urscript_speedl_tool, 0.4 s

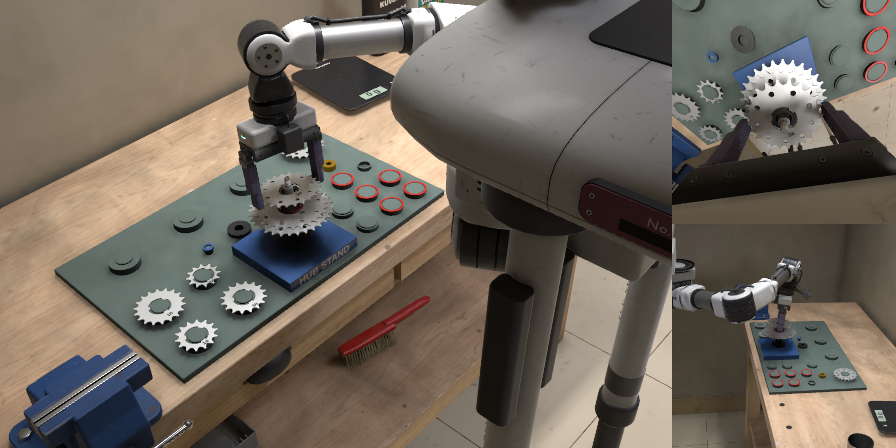R -113 700 990, 6 99 -9, 81 0 58, 99. Base. Camera 840, -3 62 79, 100 6 0

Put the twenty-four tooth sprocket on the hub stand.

speedl(in_tool([-0.004, 0.000, 0.007, 0.01, 0.02, 0.00]), a=5)
rq_move(70)
set_base([0.000, 0.000, 0.000])
